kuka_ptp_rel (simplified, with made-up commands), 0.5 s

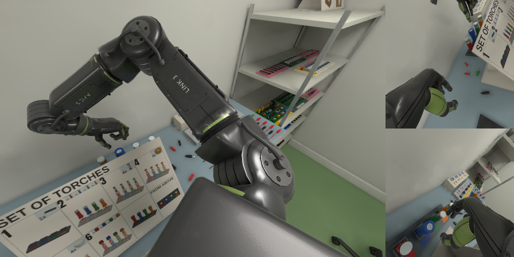R joints 118 19 -132 88 -79 95 -29, 502 -221 212, -1 -1 -100, -10 -100 1, 44, tips 15 17 124, 24 76 125, 6 76 126, -10 40 66, -22 39 60. L joints 97 49 -97 84 113 -55 -31, 557 196 231, 0 0 -100, -50 87 0, 13, tips 15 -27 124, 15 -66 125, 7 -44 74, -10 -40 66, -21 -39 60. Torso joints 470. Base. Head -59 44. Camera 68 -69 622, 37 -62 -70, -86 -51 0

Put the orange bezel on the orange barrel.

R: PTP_REL {A1 15.84, A2 26.38, A3 0.69, A4 34.23, A5 -19.58, A6 -3.19, A7 -23.90}
L: PTP_REL {A1 -0.12, A2 -0.22, A3 0.03, A4 -0.40, A5 0.11, A6 -0.06, A7 -0.20}
L: GRIP(12.5)
